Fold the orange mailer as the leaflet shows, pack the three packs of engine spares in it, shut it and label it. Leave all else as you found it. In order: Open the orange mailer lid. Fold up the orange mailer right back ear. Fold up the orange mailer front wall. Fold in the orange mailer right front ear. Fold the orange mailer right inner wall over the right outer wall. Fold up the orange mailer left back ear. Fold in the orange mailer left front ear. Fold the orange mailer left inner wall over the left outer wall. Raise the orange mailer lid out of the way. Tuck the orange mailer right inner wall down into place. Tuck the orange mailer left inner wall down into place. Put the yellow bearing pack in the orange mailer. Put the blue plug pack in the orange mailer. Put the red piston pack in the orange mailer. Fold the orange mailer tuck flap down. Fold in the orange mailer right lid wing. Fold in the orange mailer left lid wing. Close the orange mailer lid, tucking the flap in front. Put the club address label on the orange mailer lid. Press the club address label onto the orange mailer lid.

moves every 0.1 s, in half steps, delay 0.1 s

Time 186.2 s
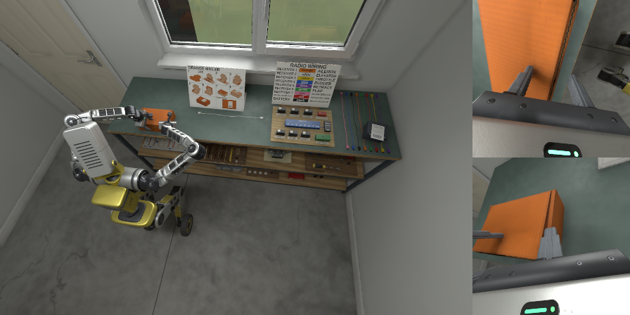C564 R370791462475560576596524512000e438743374 L338791455509597525484526405065e268722414

L500514494484500502500
L499514496
L500514500
L501514502
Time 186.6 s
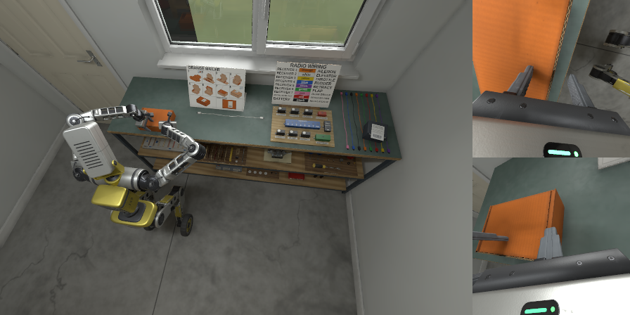C564 R370791462475560576596524512000e438743374 L338794453508598516484518403065e268725417

L501516502
hold
hold
R504478492493494492500 L498488501496500501500
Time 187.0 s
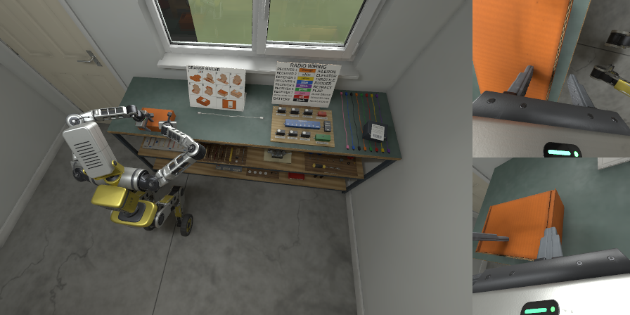C564 R370791462475560576596524512000e438743375 L338794453508598518484519403065e268725417

R508448482490486484500e494458472 L496462499
R511444471490472472500 L479444495499504504500
R515466459486458460500 L461448486502510512500
R518482455482452455500 L445464483502514516500e472470474
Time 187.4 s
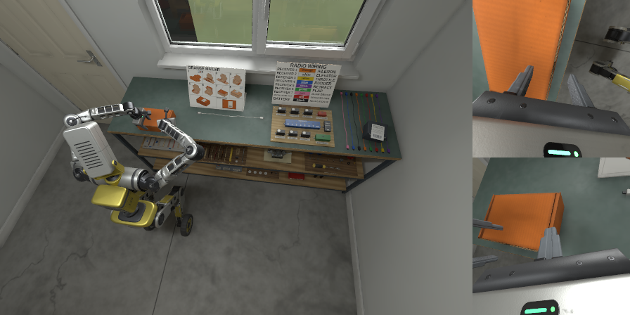C564 R372782457475569567596510526000e437737370 L334786452505598517481517403065e267723415

R519484453482452455500 L436472480502514518500e465472474
R519482453484450455500 L432474477505514520500e462478475
R521482452483450453500 L432476477505516520500e462482475
R522482454483452453500 L435476479502516518500e461482474
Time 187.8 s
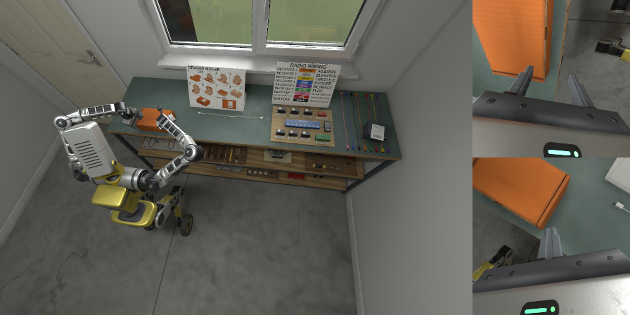C564 R377778447480585549579485559000e437734367 L321780448494598520468517407065e259717409

R522482454484452455500 L433476479502516518500
R524480455482452455500 L433476479503516520500
R526480455482454455500 L433476479503514520500
R525478457484454455500 L433476479503514520500
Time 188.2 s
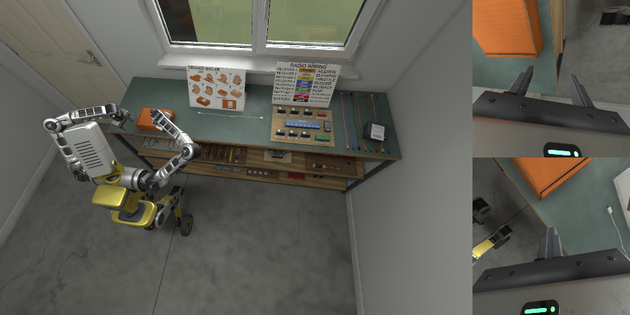C564 R382774437496595532545473585000e434729367 L306774443483596523455513412065e250714404

R527478456483452453500 L433476479503516520500
R527478456483452453500 L435474479502516518500e460492465
R525478457482452455500 L435474479502514518500
R526476459482454455500e485476488 L435474479505514520500
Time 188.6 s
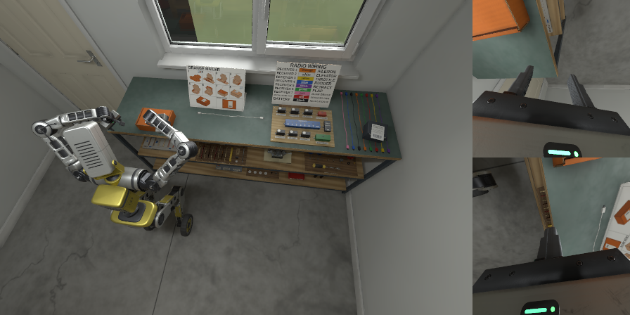C564 R387769427519595523502476597000e431725366 L291768439473592528443509418065e241712397

R526476461484454455500e486476486 L434476481505516520500
R526474461484452455500e492482484 L434474481503516520500
R525474463483456457500 L440476481502514518500e452522485
R515484478489474474500 L464486487501508510500e468522499
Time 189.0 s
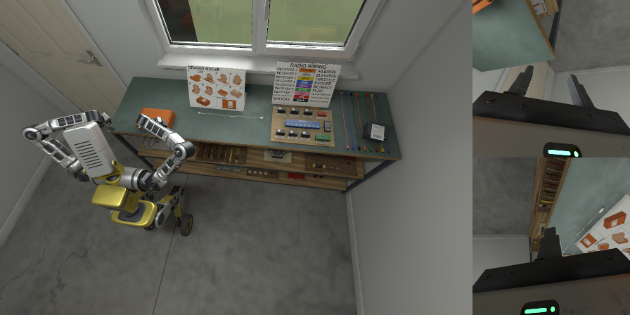C564 R393763418543588523462494592000e428720363 L277763434463586535433502426065e231713389

Le491510503
hold
R500502500500500500500
hold
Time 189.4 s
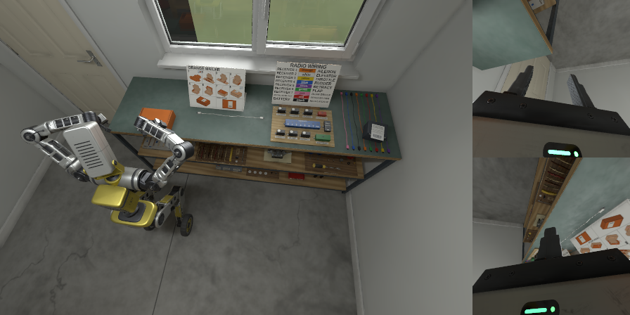C564 R394762416547585524455500589000e428720362 L274762433462585536431500427065e227716389

L500500500
B500500496
B500500490
B500500483
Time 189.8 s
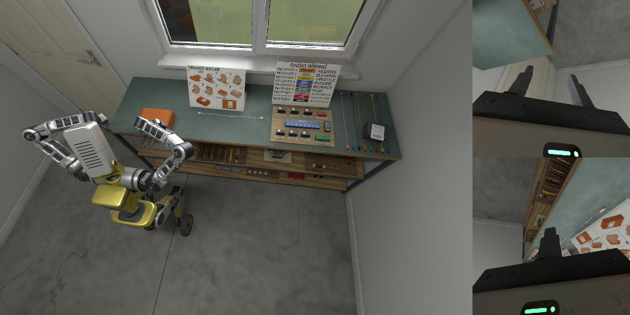C564 R395762416548585523456500590000e428720362 L275762434462585537431500428065e227716390

B500500476
R502500499 B500500469
B500500463
B500500457
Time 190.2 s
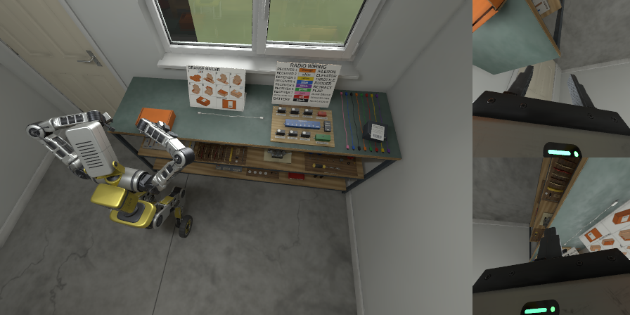C564 R401762409549585519463500593000e429720354 L283762437465585539425500433065e231716396

B500500451
L502500499 B500500445
B500500440
B500500436
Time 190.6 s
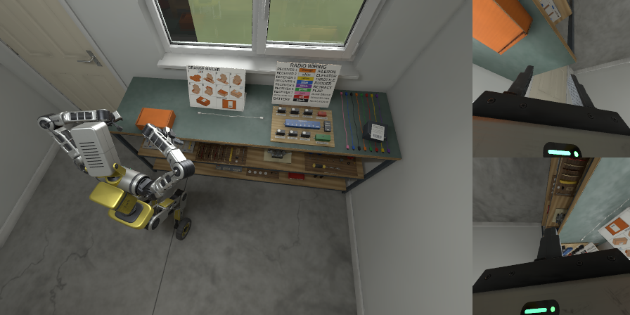C564 R412762396552585512478500598000e431720338 L299762441472585544416500446065e241715408

B500500431
R499500498 L501500502 B500500427
R501500497 B500500424
B500500422
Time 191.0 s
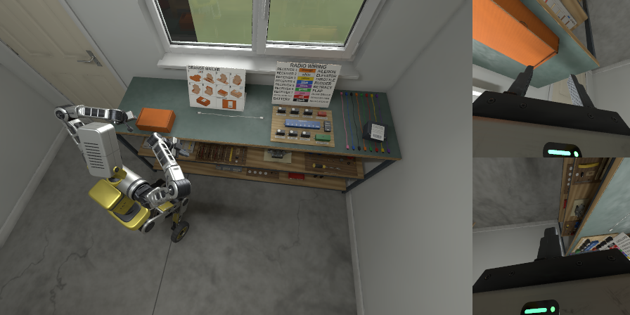C564 R422762374553585500499500600000e429720315 L322762444482585549406500465065e258715423

B500500420
B500500418
B500500417
B500500417
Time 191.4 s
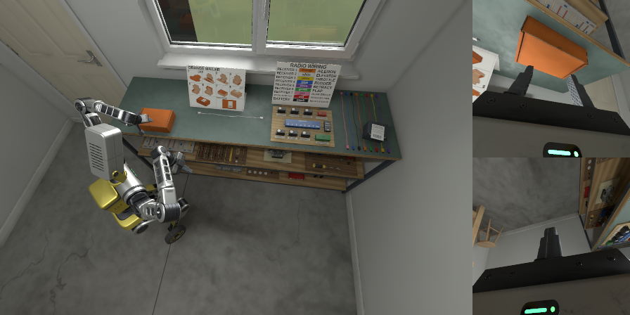C564 R428762348551585487524500597000e420720288 L349762440494585552401500489065e281715436

B500500417
B500500418
B500500419
B500500421
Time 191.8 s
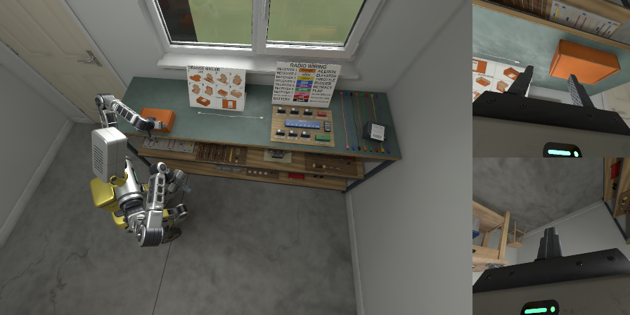C564 R428762320547585475548500588000e405720265 L374762429508585552401500515065e307715442

B500500424
B500500428
B500500431
B500500435
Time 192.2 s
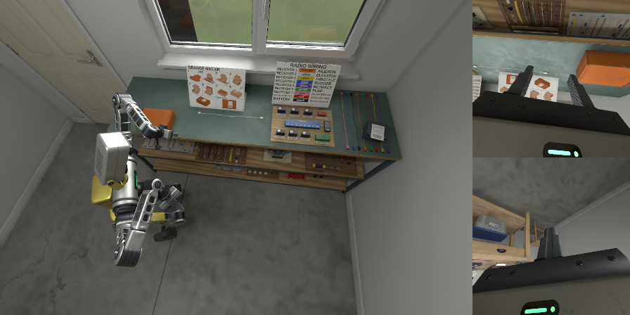C564 R421762296540585465566500575000e386720247 L394762414519585549407500537065e332715442

B500500440
R501500502 B500500445
B500500450
L498500501 B500500456
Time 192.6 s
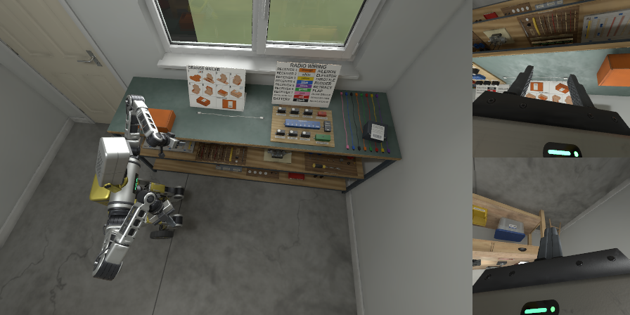C564 R413762278533585458579500562000e368720236 L406762400528585545415500553065e352715438

B500500463
B500500469
B500500476
B500500483
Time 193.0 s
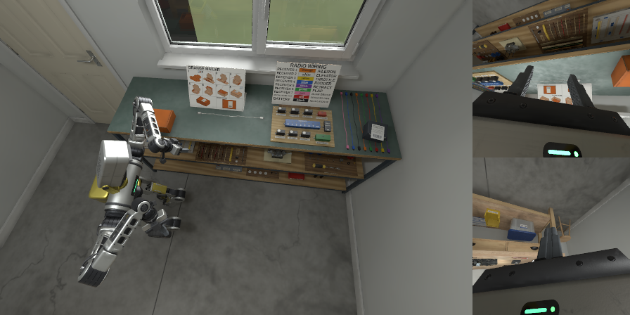C564 R406762269528585455585500553000e356720231 L413762390533585541421500562065e364715434

R501500502 L499500503 B500500490
hold
B503500499
B508500500
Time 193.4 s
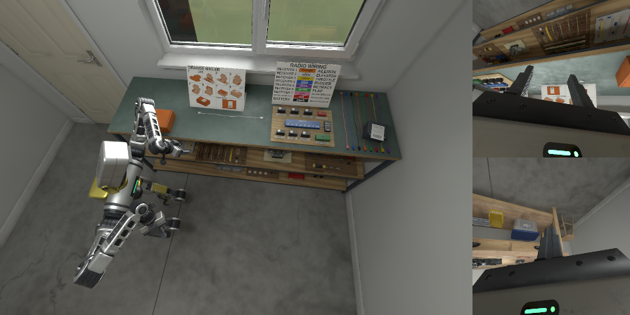C564 R404762267527585454586500550000e352720230 L414762388534585540423500564065e367716433

B513500500
B519500500
B524500500
B528500500
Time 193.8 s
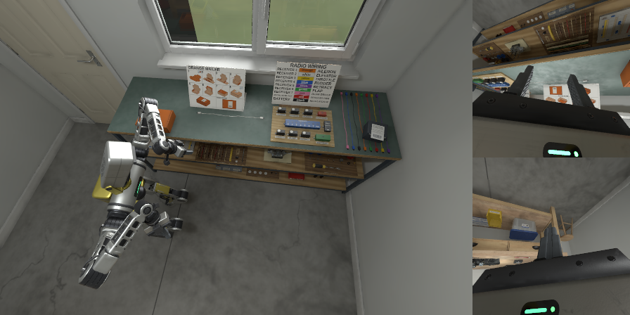C564 R410762266527585454586500550000e358720230 L420762388534585540423500564065e372716432

L502500499 B533500500
B538500500
B542500500
B546500500
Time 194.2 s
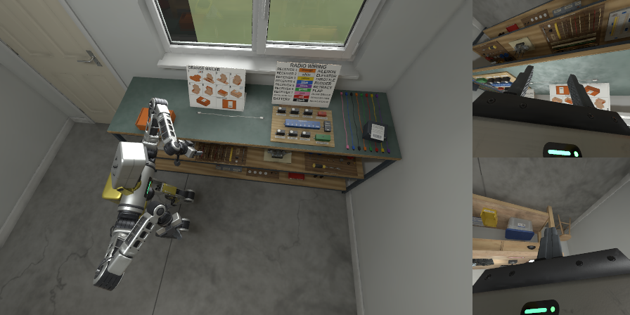C564 R426762265527585454586500550000e372720229 L436762386534585540423500564065e386716431

B550500500
B554500501
B558500501
B561500500
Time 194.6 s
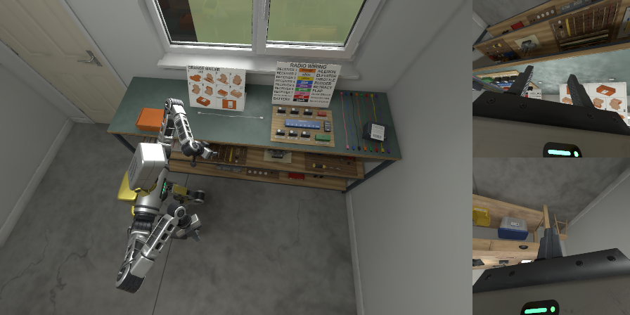C564 R448762263527585454586500550000e394720227 L458762384534585540423500564065e408716429

B563500500
B566500500
B568500500
B570500500
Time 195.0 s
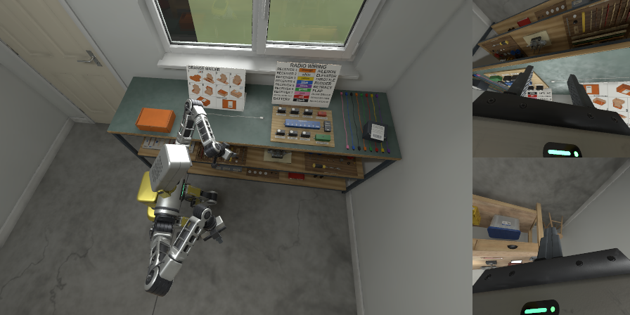C564 R477762261527585454586500550000e421720224 L486762382534585540423500564065e436716427

B572500500
B573500501
B573500501
B573500500
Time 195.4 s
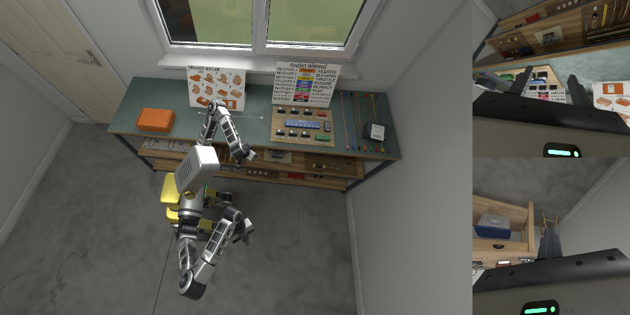C564 R509762258527585454586500551000e453720222 L518762380534585540423500564065e467716424

B574500500
B574500500
B573500500
B571500500
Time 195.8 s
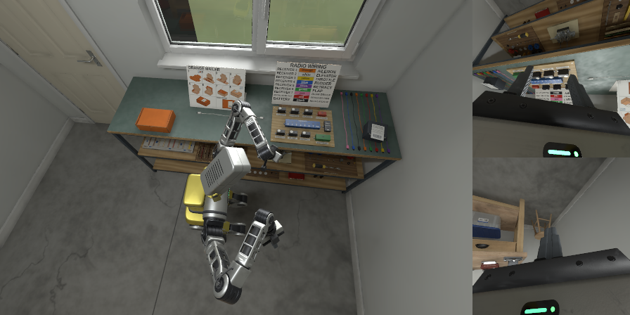C564 R541762256527585454586500551000e485720219 L551762377534585540423500564065e500716422

B570500501
B568500501
B566500500
B563500500
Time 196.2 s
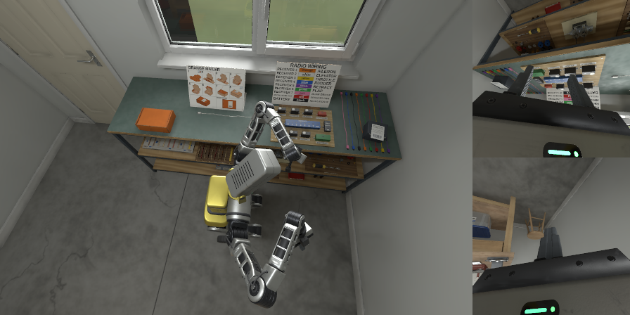C564 R572762253527585454586500551000e517720217 L581762375534585540423500564065e530716419

B561500500
B558500500
B554500500
B550500500
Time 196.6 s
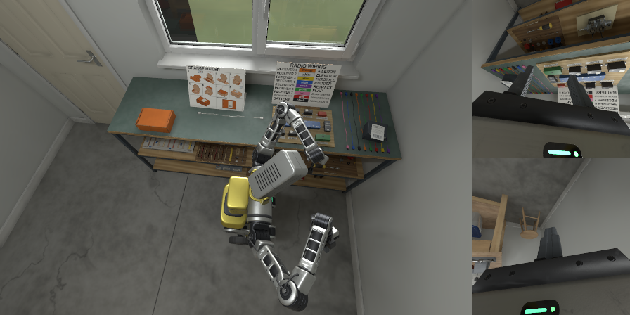C564 R598762251527585454586500551000e543720215 L607762372534585540423500564065e557716417

B547500500
B543500500
B538500501
B533500501
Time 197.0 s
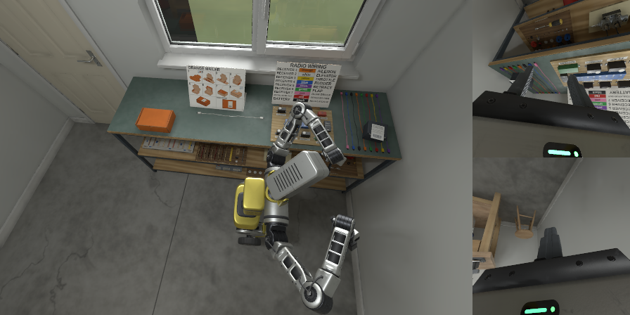C564 R618762250527585454586500551000e564720213 L627762371534585541423500563065e578716415

B528500500
B523500500
B519500500
B514500500
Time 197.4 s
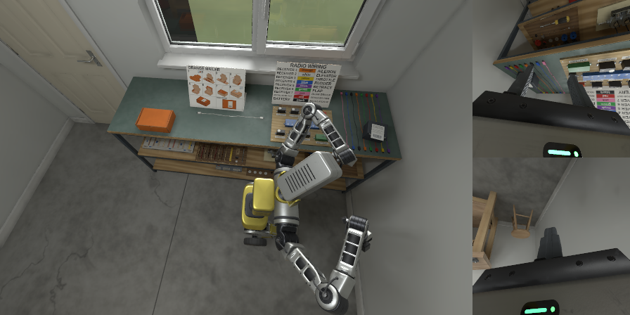C564 R630762249527585454586500551000e577720212 L639762370533585541423500563065e591716414

B508500500
hold
hold
hold
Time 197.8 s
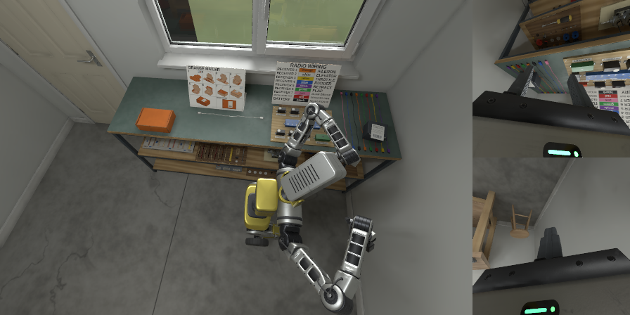C564 R633762249527585454586500551000e581720212 L642762370534585541423500563065e595716414

hold
hold
L521502512498480477470
L540504524497462455500
L546506528496456446500
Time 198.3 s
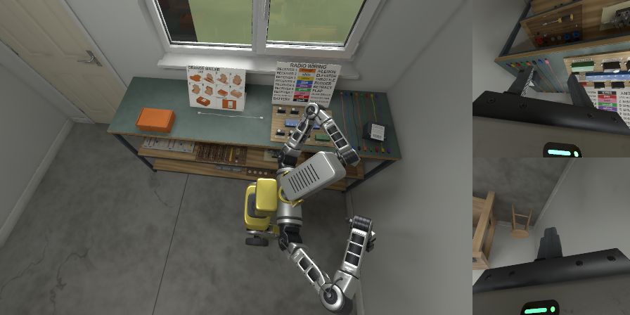C564 R633762249527585454586500551000e581720212 L643762371537583542419506559065e594715414

L546504528495456444500e515506495
L544504529495456444500e524508491
L545506531495454444500e524500483
L547508530495454444500
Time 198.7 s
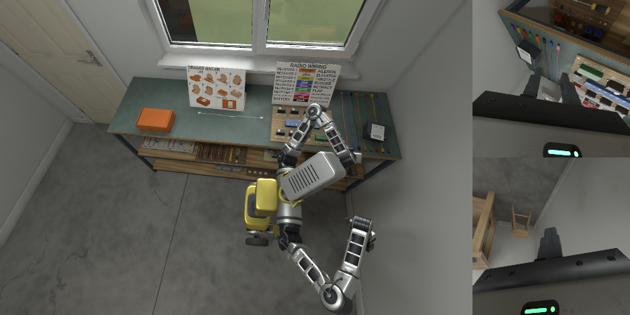C564 R633762249527585454586500551000e581720212 L654763377551566555414543529035e597716413

L551512531496456446500
L561520535496458448500
L571530538495460451500
L583540543495466457500
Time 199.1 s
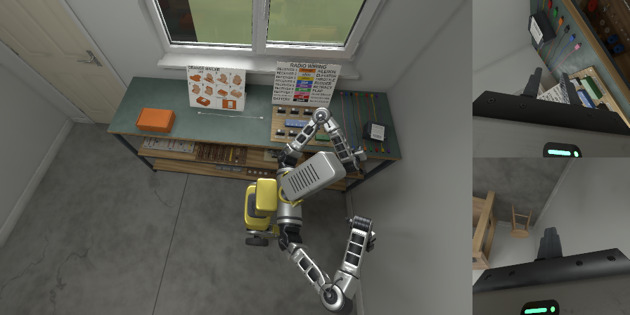C564 R633762249527585454586500551000e581720212 L665766384553546571433575501035e605717406

L593548546496472465500
L597556546497476469500
L596558544498478471500e564568477
L598558542498478471500e564584482
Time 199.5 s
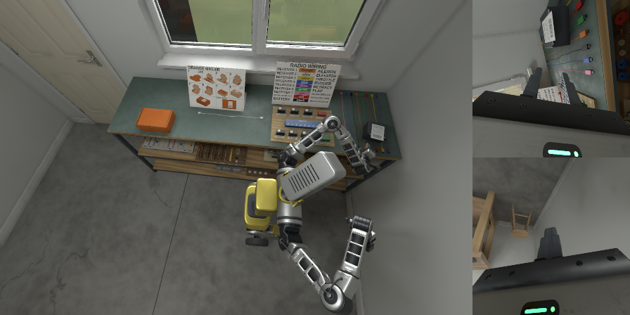C564 R633762249527585454586500551000e581720212 L685776394546534582459590486035e619726400

L596558544498476471500e560594479
L592556544496478472500e555600474
L586552539497480473500e543596466
L556536527498488484500
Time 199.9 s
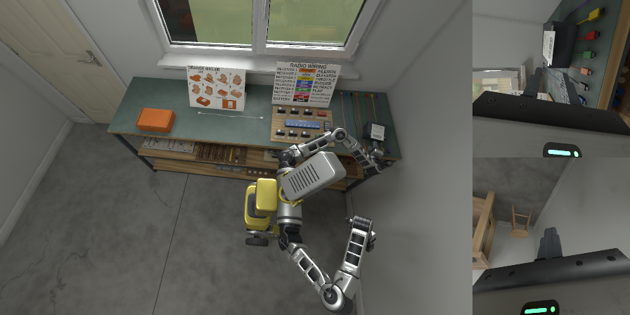C564 R633762249527585454586500551000e581720212 L706788403538526589483596479035e632746395

hold
L503500501499500498500
hold
hold
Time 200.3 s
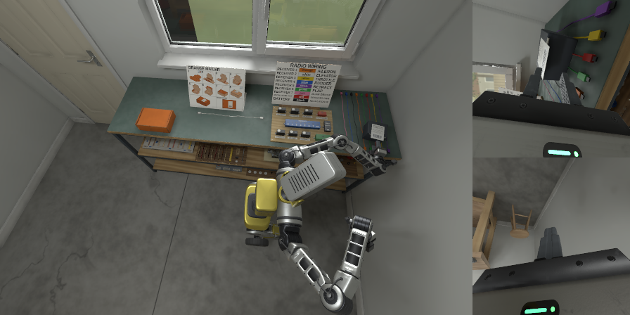C564 R633762249527585454586500551000e581720212 L713793407534524591492597478035e635754390

L506494498
L513488500
L519492523e502514506
L521498548500498500490e498522518
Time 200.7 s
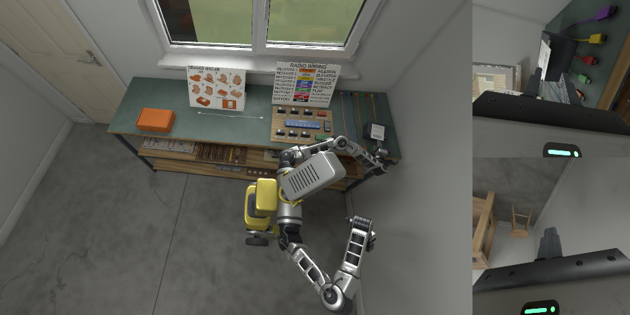C564 R633762249527585454586500551000e581720212 L714791407534524591492597478035e636754389

L517502549
L512500534
L509500526500502500500
L509500526500502500475
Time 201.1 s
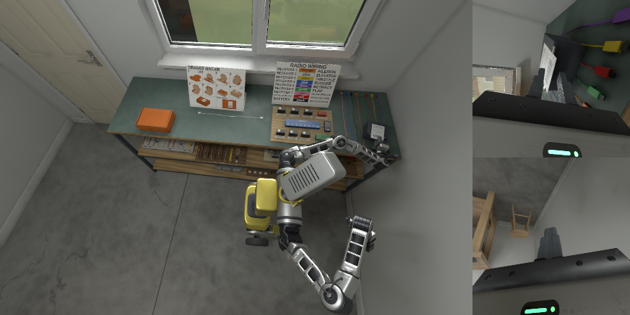C564 R633762249527585454586500551000e581720212 L718791416533524591492597477025e636758392

L505500515
L502504506498500501500
hold
hold
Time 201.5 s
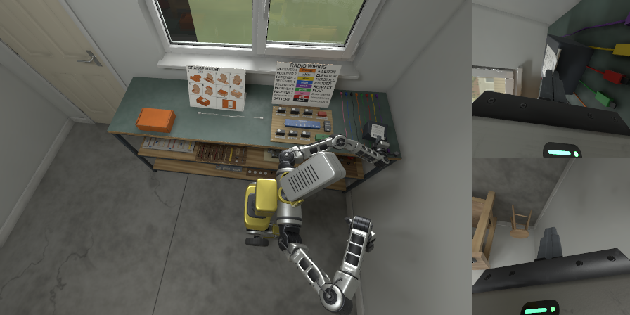C564 R632762248527585454586500551000e581720212 L719790418534523591492597478000e635758393

hold
L502506506
L501492504
L499472498
L495452487
L490446472
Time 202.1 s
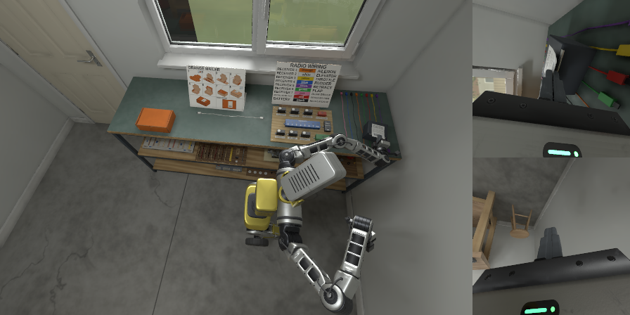C564 R633762249527585454586500551000e581720212 L719788419534524591492597477000e635756393

L483444459
L478446450500502500500
L474460445501520502500
L472476446499538503500
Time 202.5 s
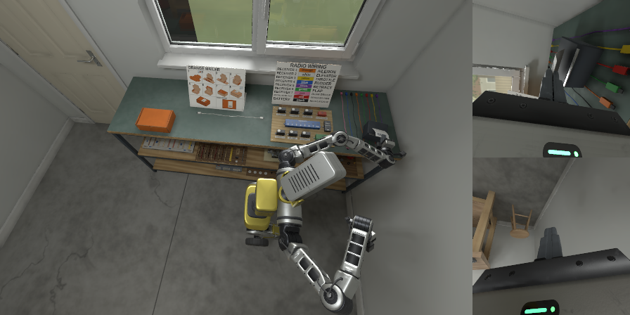C564 R633762249527585454586500551000e581720212 L716776410535524591491597477000e633749393

L465484443499548503500
L458488430499556504500
L452488424499560504500
L449488423499562503500
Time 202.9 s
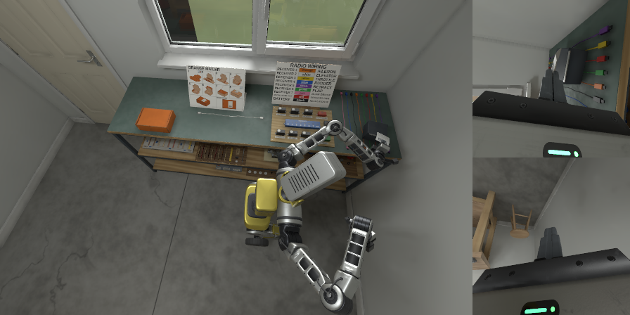C564 R633762249527585454586500551000e581720212 L708771397563526573482597482000e624739406

L448488421499562503500
L448488419499562504500e445492556
L447488417498562505500
L444488416498562505500
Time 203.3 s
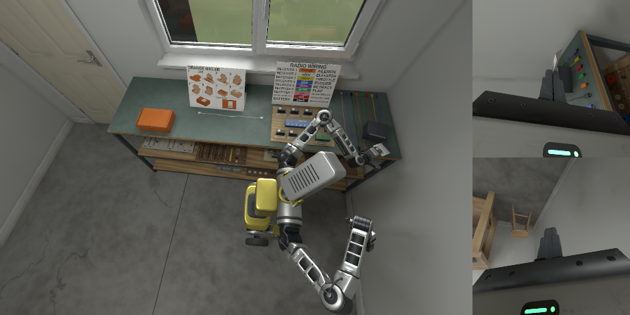C564 R633762249527585454586500551000e581720212 L697768379589528537473596492000e612736420

L443490416499562504500
L443488416499562504500
L441486417499562504500e455516535
L439488418499562504500e458514530
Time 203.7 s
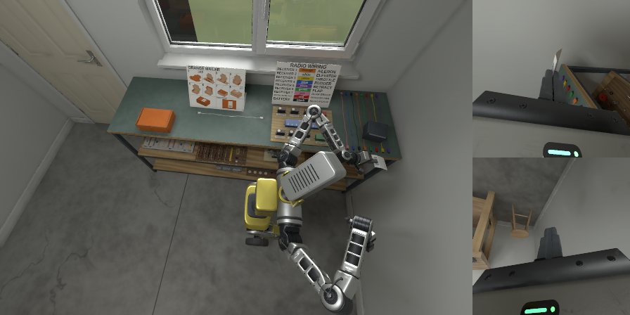C564 R633762249527585454586500551000e581720212 L684765361595531494470595505000e602740430

L436488417499562504500e466514525
L434488417499562504500e474510518
L433488418498562505500e484510514
L431488420498562505500e494506506
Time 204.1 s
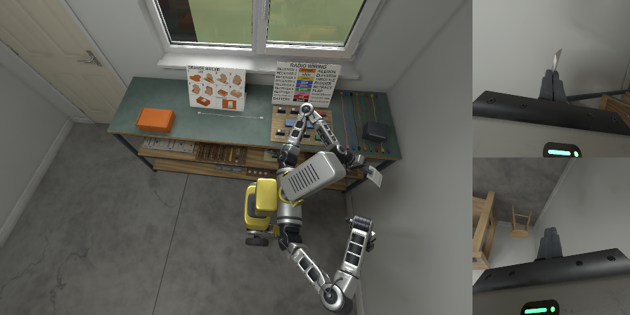C564 R633762249527585454586500551000e581720212 L670763343581534452472594519000e594742435

L450490443499546503500e498498501
L478494474498522501500
hold
hold
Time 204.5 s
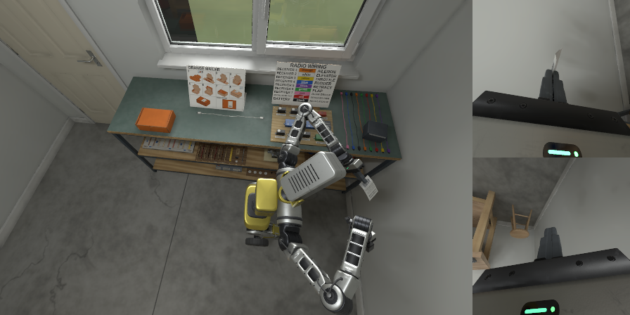C564 R633762249527585454586500551000e581720212 L659760331561534429478594526000e593742435

hold
hold
hold
B500500498
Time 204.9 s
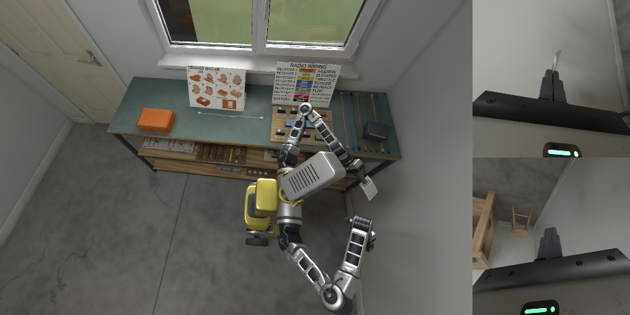C564 R633762249527585454586500551000e581720212 L659761331561534428478594526000e593743435

B500500496
hold
B497500499
B493500500
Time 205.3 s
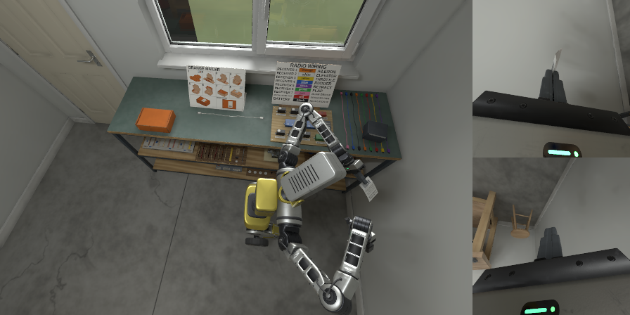C564 R632762248526585454586500550000e580720211 L659761330560534428478594526000e594743435

B488500500
B483500500
B478500500
B473500500
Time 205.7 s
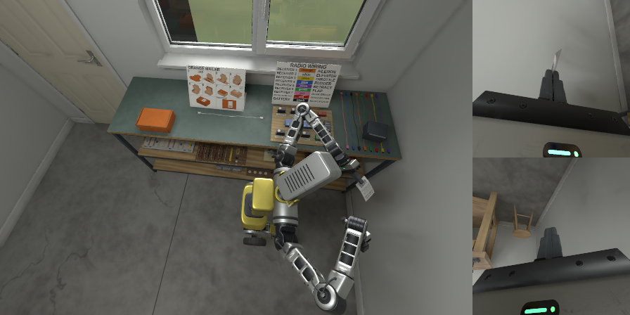C564 R626762248526585454587500550000e576720212 L653761331560534428478594526000e590743435

B468500500
B464500500
B459500500
B455500500
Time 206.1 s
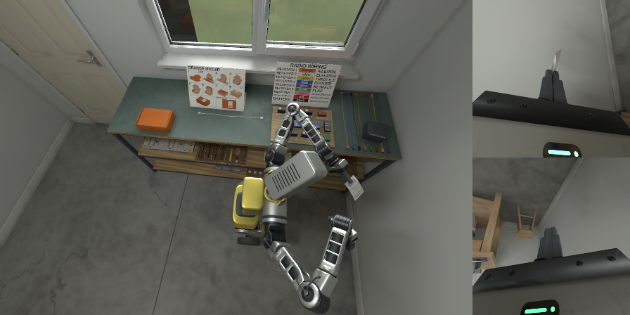C564 R612762250526585454587500550000e562720213 L639761332560534428478594526000e576743437

B451500500
B448500500
B444500500
B441500500
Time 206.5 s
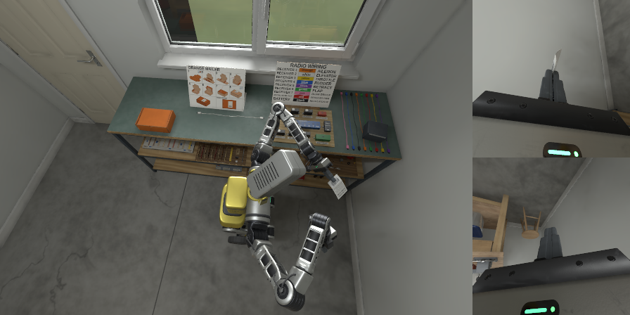C564 R590762252526585454587500550000e541720215 L617761334560534428478594526000e555743438

B438500500
B435500500
B433500500
B431500500
